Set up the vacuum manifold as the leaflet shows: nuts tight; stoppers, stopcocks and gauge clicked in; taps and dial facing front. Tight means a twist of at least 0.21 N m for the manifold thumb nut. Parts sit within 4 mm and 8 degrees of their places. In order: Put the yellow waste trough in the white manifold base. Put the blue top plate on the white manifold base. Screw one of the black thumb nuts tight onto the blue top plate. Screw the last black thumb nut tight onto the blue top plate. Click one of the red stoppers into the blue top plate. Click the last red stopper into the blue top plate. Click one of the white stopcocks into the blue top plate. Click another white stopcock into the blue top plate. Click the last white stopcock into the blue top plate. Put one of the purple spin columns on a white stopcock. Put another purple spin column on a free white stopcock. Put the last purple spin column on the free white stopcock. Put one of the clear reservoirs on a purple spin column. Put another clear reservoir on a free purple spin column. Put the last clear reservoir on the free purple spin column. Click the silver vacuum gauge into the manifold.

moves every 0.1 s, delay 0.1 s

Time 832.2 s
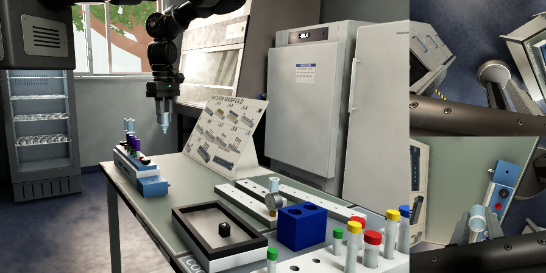C512 R466543509501600500443500418027e512449481 L320484566500600500596500471110e285394516

R449495525501499501500e456498534
R454500523
R460507519
R475513512500500500500
R489516505
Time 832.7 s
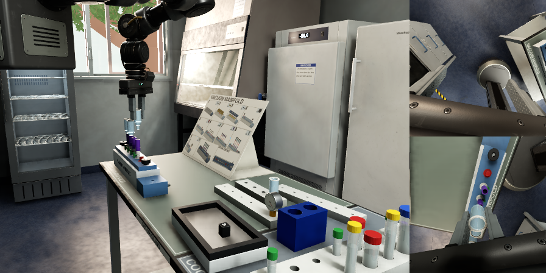C512 R442543521500600500444500417027e492449497 L320484566500600500596500471110e285394516

R499511501
hold
hold
hold
R499500500
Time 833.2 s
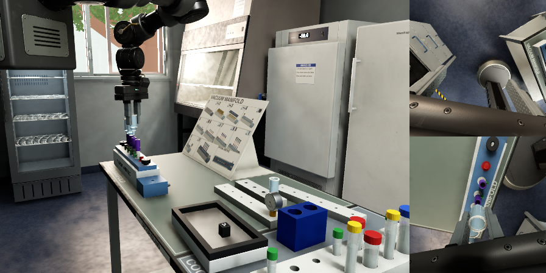C512 R439547522500600500444500417027e489453499 L321483566500600500596500471110e285394516

hold
hold
hold
hold
hold
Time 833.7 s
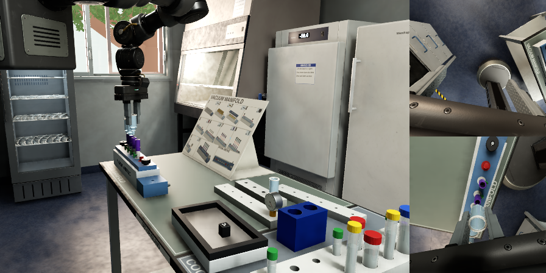C512 R439547523500600500444500417027e489453499 L321484566500600500596500471110e285394516

R499500500
hold
hold
R502504498500500500509
R503506497
R503505498500500500509
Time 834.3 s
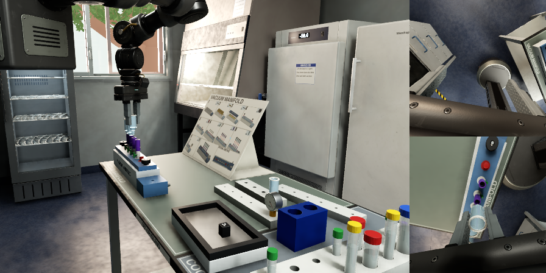C512 R439548522500600500444500417027e489453499 L320484566500600500596500471110e285394516

R501502499500500500509
R500500500500500500509
R500500500500500500509
R500499500500500500509
R500500500500500500509
hold
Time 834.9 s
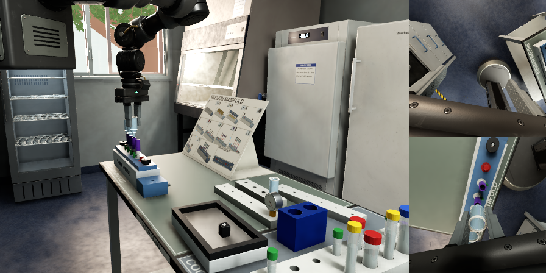C512 R440549522500600500444500417028e489454499 L320484566500600500596500471110e285394516

R500500500500500500509
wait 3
R500501500
R500504500
R500507500
R500508499
R500508499
R500507499
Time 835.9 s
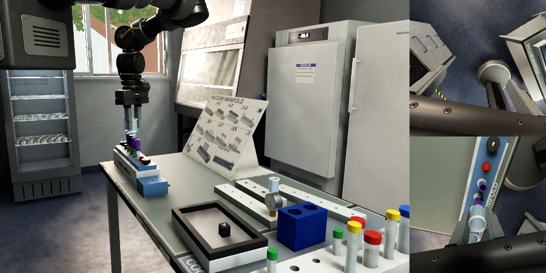C512 R440551522500600500444500417028e489456499 L320484566500600500596500471110e285394516

R500504500
hold
hold
hold
R500500500500500500514
hold
